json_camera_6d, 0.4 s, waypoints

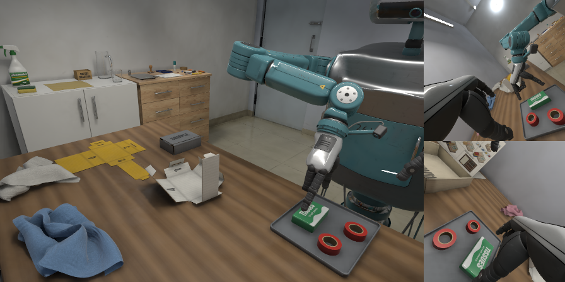R 235 121 573, -3 91 41, -68 28 -68, 71, tips 15 -11 123, 15 105 124, 6 44 74. L 332 79 382, -45 69 57, 75 64 -18, 52, tips 15 -1 124, 15 -92 125, 6 -44 74. Base. Camera 408, 3 -91 -40
{"right": {"position": [0.235, 0.121, 0.573], "rotation": [0.734, 0.294, -0.612, -0.679, 0.280, -0.679], "gripper": 0.071, "thumb": [0.015, -0.011, 0.123], "index": [0.015, 0.105, 0.124], "middle": [0.006, 0.044, 0.074]}, "left": {"position": [0.332, 0.079, 0.382], "rotation": [0.487, -0.342, 0.804, 0.746, 0.642, -0.179], "gripper": 0.052, "thumb": [0.015, -0.001, 0.124], "index": [0.015, -0.092, 0.125], "middle": [0.006, -0.044, 0.074]}, "base": [0.000, 0.000, 0.000]}

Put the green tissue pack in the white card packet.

{"right": {"position": [0.233, 0.167, 0.594], "rotation": [0.707, 0.311, -0.635, -0.706, 0.271, -0.654], "gripper": 0.070, "thumb": [0.015, -0.011, 0.123], "index": [0.015, 0.105, 0.124], "middle": [0.006, 0.044, 0.074]}, "left": {"position": [0.332, 0.079, 0.382], "rotation": [0.487, -0.342, 0.804, 0.745, 0.642, -0.179], "gripper": 0.052, "thumb": [0.016, -0.001, 0.124], "index": [0.015, -0.092, 0.125], "middle": [0.006, -0.043, 0.074]}, "base": [0.000, 0.000, 0.000]}
